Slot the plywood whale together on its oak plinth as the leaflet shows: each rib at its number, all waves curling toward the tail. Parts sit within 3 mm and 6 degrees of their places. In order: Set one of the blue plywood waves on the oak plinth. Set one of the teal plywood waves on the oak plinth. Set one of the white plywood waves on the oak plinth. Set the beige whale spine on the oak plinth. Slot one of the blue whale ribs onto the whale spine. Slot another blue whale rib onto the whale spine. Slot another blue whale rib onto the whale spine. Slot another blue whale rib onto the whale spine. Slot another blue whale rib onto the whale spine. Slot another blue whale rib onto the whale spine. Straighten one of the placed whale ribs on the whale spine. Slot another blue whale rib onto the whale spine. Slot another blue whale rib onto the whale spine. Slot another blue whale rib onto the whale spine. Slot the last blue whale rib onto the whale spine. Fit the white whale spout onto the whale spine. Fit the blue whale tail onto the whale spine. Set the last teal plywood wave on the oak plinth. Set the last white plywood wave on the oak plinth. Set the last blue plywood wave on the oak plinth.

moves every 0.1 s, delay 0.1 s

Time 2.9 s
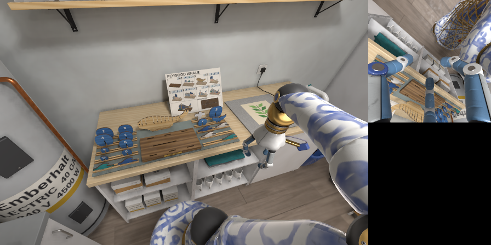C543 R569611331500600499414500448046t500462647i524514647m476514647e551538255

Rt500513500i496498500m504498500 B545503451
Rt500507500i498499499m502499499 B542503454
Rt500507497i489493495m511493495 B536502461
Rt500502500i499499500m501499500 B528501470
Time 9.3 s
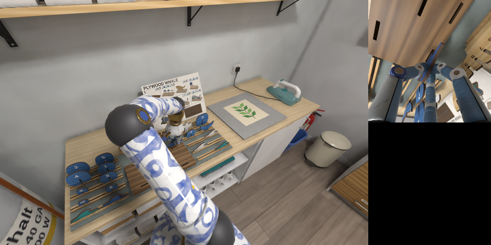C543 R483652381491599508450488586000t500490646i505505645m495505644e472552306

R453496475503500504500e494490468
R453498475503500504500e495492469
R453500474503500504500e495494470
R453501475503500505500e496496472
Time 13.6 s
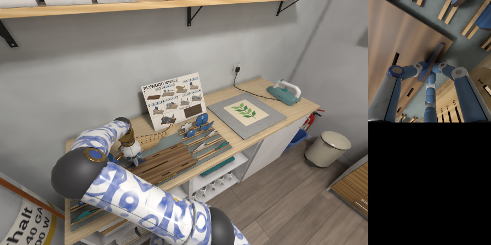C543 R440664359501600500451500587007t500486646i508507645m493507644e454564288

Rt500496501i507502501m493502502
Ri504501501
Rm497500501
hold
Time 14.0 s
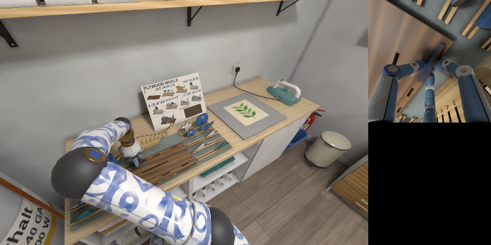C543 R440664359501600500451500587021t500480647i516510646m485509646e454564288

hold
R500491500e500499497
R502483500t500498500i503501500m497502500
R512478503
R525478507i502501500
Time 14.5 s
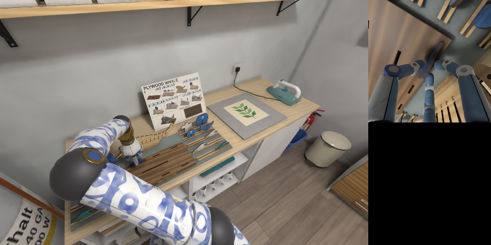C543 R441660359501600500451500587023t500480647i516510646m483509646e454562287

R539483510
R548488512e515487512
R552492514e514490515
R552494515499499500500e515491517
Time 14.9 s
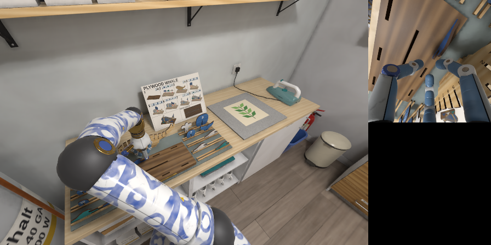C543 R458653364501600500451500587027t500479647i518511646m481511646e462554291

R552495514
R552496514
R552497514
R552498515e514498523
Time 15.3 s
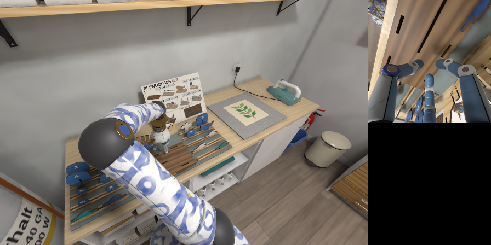C543 R480651370500600499450501586027t500479647i518511646m481511646e470550300

R552499515500500499500e513501524
R552500514e515501526
R553501514e518502527
R552502514500500499500e519504527
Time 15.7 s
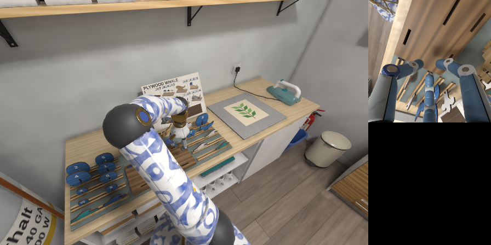C543 R502651377500600499450501586027t500479647i518511646m481511646e477551311

R552502514e520506528
R552502514e521507529
R552504514
R551505514
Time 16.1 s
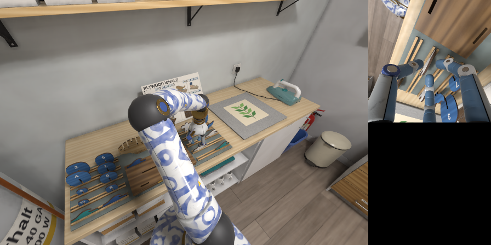C543 R524652383500600498450502586027t500479647i518511646m481511646e486554324

R551506514
R551507513500499500500e527515528
R549509512
R543510511
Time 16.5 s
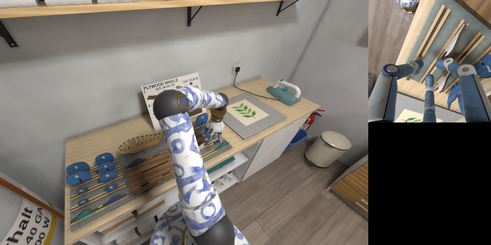C543 R543654389500600498449502586027t500479647i518511646m481511646e495558334

R530510508
R517510505
R507506502
hold
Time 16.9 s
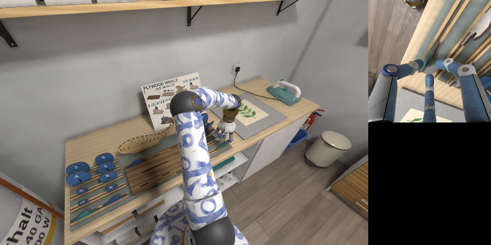C543 R557659392500600498449502586027t500479647i518511646m481511646e504563341

hold
R500507500t500503500i498499500m502499500
R501515501500501500500t500505500i496498500m504498500
R501518501t500505500m504498500
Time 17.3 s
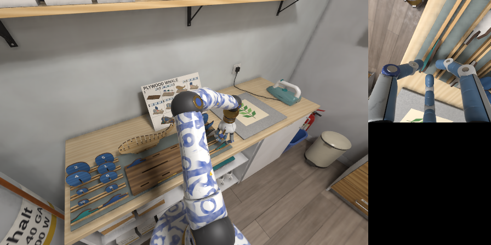C543 R557660393500600498449502586026t500479647i518511646m481511646e504564342

R500516500t500505500i496497500m504498500
R500510500t500505500i496497500m504497500
Rt500505500i496497500m504497500
Rt500505500i495498500m504497500
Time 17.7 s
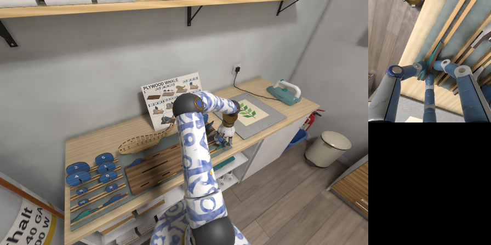C543 R558667393500600498450502586013t500487647i513507647m487508647e505567344

Rt500500499i499500500m505497500
Rm505497499
Rt500500499m506496499
Rt500509496i491494495m508495495
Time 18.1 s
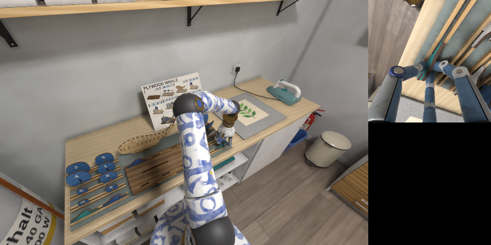C543 R558667393500600498450502586009t500486647i511507647m491506647e505567344

Rt500522488i476485483m521487483
Rt500531480i467480470m530480470
Rt500532477i468480469m531479468
Ri468480467m532479466
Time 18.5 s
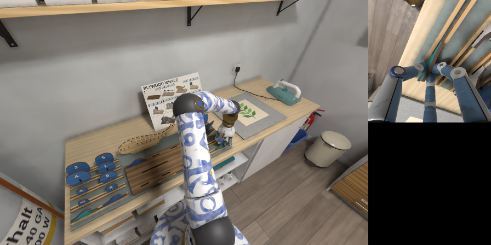C543 R558667393500600498450502586001t500489646i505505644m495505645e505567344

Rt500530478
R500498500
R500492500e496498498
R498484499
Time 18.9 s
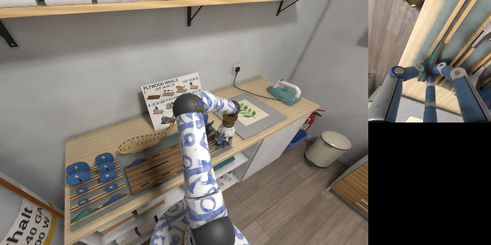C543 R558667393500600498450502586000t500490646i505505644m495505645e505567344

R486479497501500501500
R474478494502500502500
R462480491502500503500
R455483490502500503500e477480473
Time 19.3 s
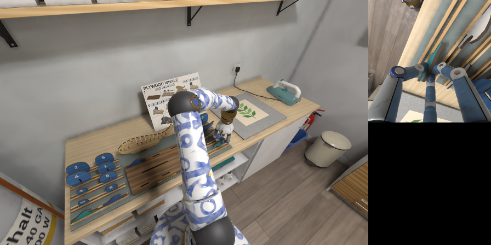C543 R550658391498600500450499586000t500490646i505505644m495505645e499559336

R451486490503500503500e476482472
R450488489503500504500e479482471
R450491489502500504500e482483471
R450493489502500504500e484486471
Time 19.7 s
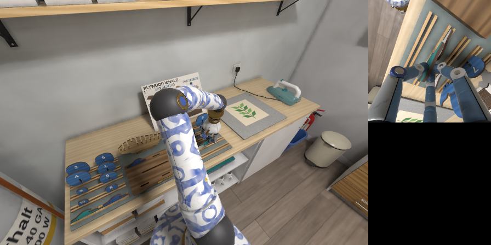C543 R529652386494600505450492586000t500490646i505505644m495505645e490551323

R449495489503500504500e485487471
R450497488503500504500
R449499488503500504500
R449500488503500504500
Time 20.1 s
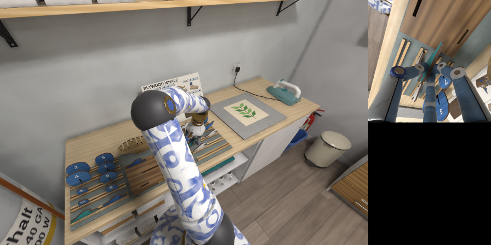C543 R510650382489599509450487586000t500490646i505505644m495505645e486547314

R449501488503500503500e489495476
R450503489503500503500e488498478
R449505489503500504500e489499481
R451507489503500504500e490499484
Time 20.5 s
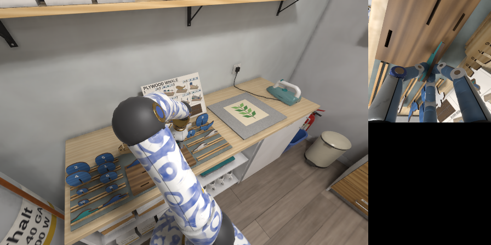C543 R488651377485598514451481585000t500490646i505505644m495505645e481544303

R454509489503500504500e490501487
R460511490503499503500
R472512494502499502500
R486512497501500502500
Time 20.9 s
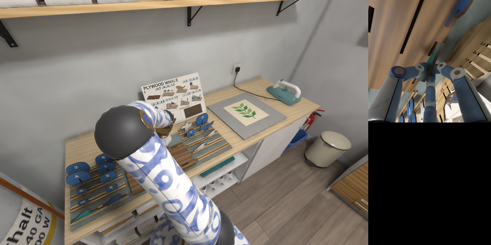C543 R467656371480596518452474584000t500490645i505505644m495505645e476545296

R495508499
hold
hold
hold
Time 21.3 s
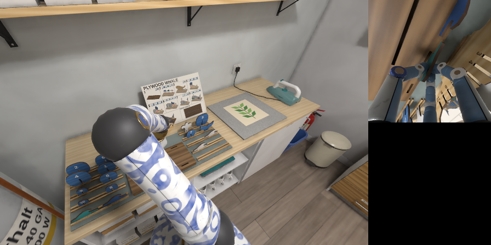C543 R465658371479596519453473584000t500490645i505505644m495505645e475545297

hold
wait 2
R501504501499499501500
R502508501499499502500
R501507501499500502500
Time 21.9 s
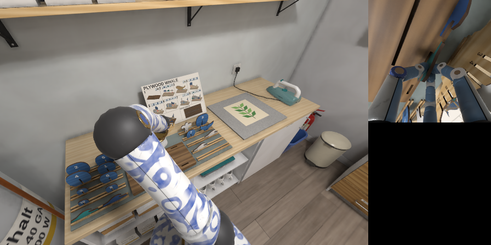C543 R465659371478596518452474584000t500490645i505505644m495505645e475546298

R501503499
R501501498
hold
R501500500497499499500
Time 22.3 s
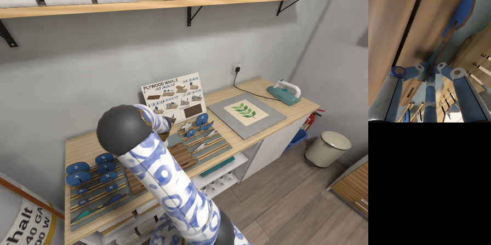C543 R466661371477596517453473584000t500490645i505505644m496505645e476546300

R500500501495499497500
R500500503493499496500
R500501504492500495500
R498502505491500493500
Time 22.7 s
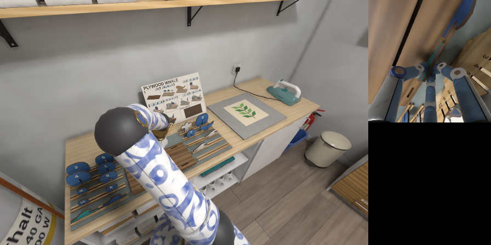C543 R466661372482598508451484586001t500490645i505506644m496506645e472550302

R496503504491500490500
R495504502493500489500
R495505501496499491500
R497505501498500495500
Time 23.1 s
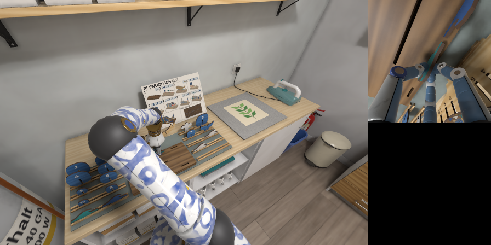C543 R464662372495600499450498586000t500490645i505506644m495506645e466556304

R499505500499500498500
R500503500
hold
Ri469479468
hold
Rt500523485i475483478m525483477
Rt500508496i490494494m510494494
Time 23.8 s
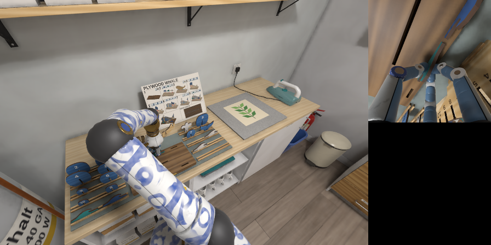C543 R464664373498600497449501586000t500490645i505505644m495505645e463559305

Rt500499500i501500500m499500500
Rt500499500i501501500m499500500
Rt500499500i501500500m499500500
Rt500499499i501500499m499500499
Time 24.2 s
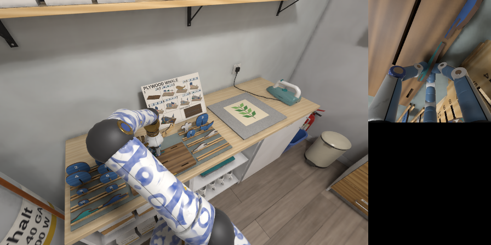C543 R464664373498600497449501586005t500488646i507507645m494507646e463559305

Rt500495500i505502500m494503500
Rt500493500i507502501m492503500
Ri507502502m492502501
Rt500498500
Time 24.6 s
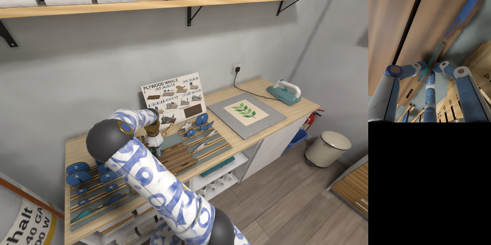C543 R464664373498600497449501586014t500483646i511508645m489509645e463559305

Ri503501501
Rt500501501m499500501
hold
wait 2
R500491500e499499496
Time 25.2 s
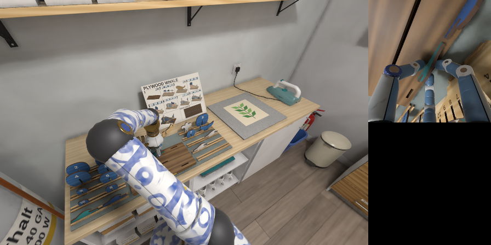C543 R464664373498600497449501586022t500481647i516510647m484510647e463559305

R502482501t500498500i502501500m498501500
R511476506
R523475512i502501500
R536480519500500499500
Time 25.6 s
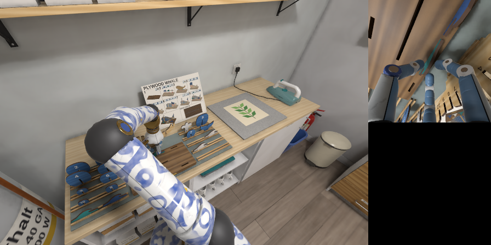C543 R466658374498600498449501586024t500480647i517510647m483510647e465557304

R545487523e514499521
R549492526e515503526
R550494526500500499500e517505528
R550496526e518506530
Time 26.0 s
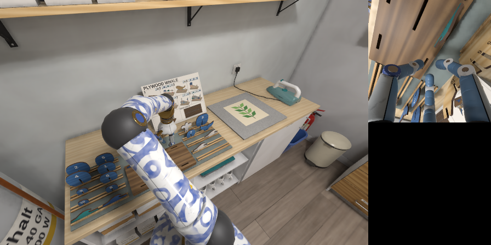C543 R486651385498600497449501586026t500479647i518511647m482511647e473556315

R550498526500500499500e519508530
R549500525500500499500e520510530
R550502526e522512530
R550503526501500499500e524513530
